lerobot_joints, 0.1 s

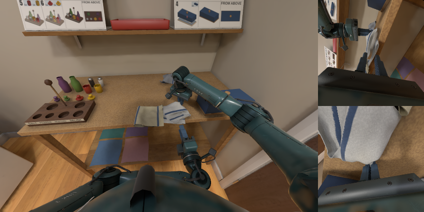R joints 66 23 -59 73 -133 101 84, 594 -190 64, 19 -18 -96, 71 70 1, 3. L joints 34 -11 -94 82 -56 -97 2, 408 -146 54, 100 3 0, 0 -6 -100, 22. Torso joints 301. Base. Head -6 41. Camera 113 -8 476, 75 -7 -66, -10 -100 0
{"right_j1.pos": 66.2, "right_j2.pos": 22.7, "right_j3.pos": -58.7, "right_j4.pos": 73.4, "right_j5.pos": -133.3, "right_j6.pos": 101.0, "right_j7.pos": 83.7, "right_grip.pos": 3, "left_j1.pos": 33.7, "left_j2.pos": -11.4, "left_j3.pos": -93.8, "left_j4.pos": 82.2, "left_j5.pos": -55.8, "left_j6.pos": -96.5, "left_j7.pos": 2.4, "left_grip.pos": 20, "t1.pos": 300.7, "forward.pos": 0.0, "left.pos": 0.0, "turn_left.pos": 0.0, "pan.pos": -5.7, "tilt.pos": 41.4}

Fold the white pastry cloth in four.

{"right_j1.pos": 66.2, "right_j2.pos": 22.7, "right_j3.pos": -58.7, "right_j4.pos": 73.3, "right_j5.pos": -133.4, "right_j6.pos": 101.0, "right_j7.pos": 83.7, "right_grip.pos": 2, "left_j1.pos": 34.3, "left_j2.pos": -12.2, "left_j3.pos": -93.1, "left_j4.pos": 79.3, "left_j5.pos": -54.9, "left_j6.pos": -94.9, "left_j7.pos": 2.5, "left_grip.pos": 20, "t1.pos": 300.7, "forward.pos": 0.0, "left.pos": 0.0, "turn_left.pos": 0.0, "pan.pos": -5.5, "tilt.pos": 41.4}
